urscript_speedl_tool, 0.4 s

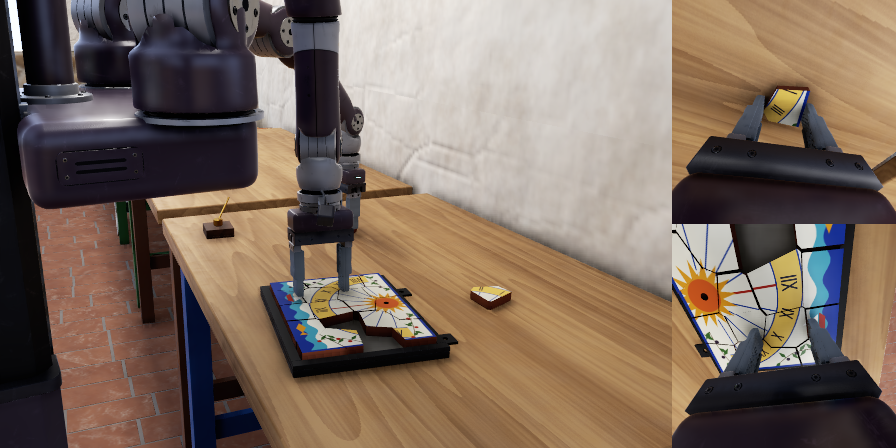R -20 388 946, 2 100 -7, -95 0 -30, 64. L 21 406 1369, 0 100 0, -56 0 83, 53. Base. Camera 431, 0 29 96, 100 -1 0

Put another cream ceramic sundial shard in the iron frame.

speedl(in_tool([0.001, 0.000, -0.007, 0.00, 0.00, 0.00]), a=5) # right
rq_move(81) # right
speedl(in_tool([-0.001, -0.002, -0.011, 0.00, 0.00, 0.00]), a=5) # left
rq_move(146) # left
set_base([0.000, 0.000, 0.000])
